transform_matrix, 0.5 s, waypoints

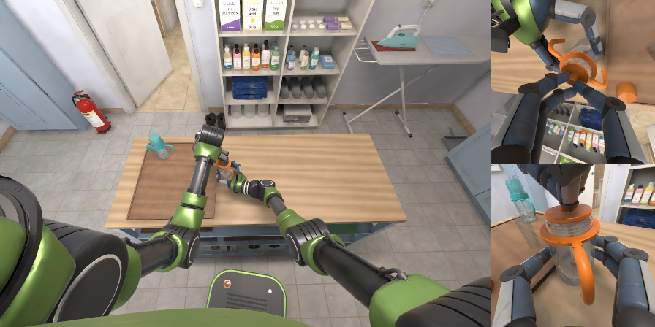R 592 186 63, 70 68 -20, 70 -71 0, 51, tips 0 -34 145, 12 33 146, -12 34 146. L 596 190 140, 25 -31 -92, 16 95 -28, 0, tips 0 8 145, 12 -13 148, -12 -1 143. Base. Camera 103 11 907, 53 8 -84, 15 -99 0
right matrix: 0.143 0.699 0.701 0.592 0.146 -0.715 0.684 0.186 0.979 0.005 -0.204 0.063; gripper: 0.051; thumb: 0.000 -0.034 0.145; index: 0.012 0.033 0.146; middle: -0.012 0.034 0.146
left matrix: -0.956 0.161 0.247 0.596 0.078 0.946 -0.314 0.190 -0.284 -0.281 -0.917 0.140; gripper: 0.000; thumb: 0.000 0.008 0.145; index: 0.012 -0.013 0.148; middle: -0.012 -0.001 0.143
base: 0.000 0.000 0.000

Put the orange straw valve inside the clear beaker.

right matrix: 0.143 0.699 0.701 0.593 0.146 -0.715 0.684 0.186 0.979 0.005 -0.204 0.063; gripper: 0.036; thumb: 0.000 -0.010 0.139; index: 0.012 0.013 0.141; middle: -0.012 0.013 0.141
left matrix: -0.956 0.161 0.247 0.593 0.078 0.946 -0.314 0.192 -0.284 -0.280 -0.917 0.149; gripper: 0.004; thumb: 0.000 0.012 0.145; index: 0.012 -0.016 0.148; middle: -0.012 -0.004 0.144
base: 0.000 -0.001 0.000
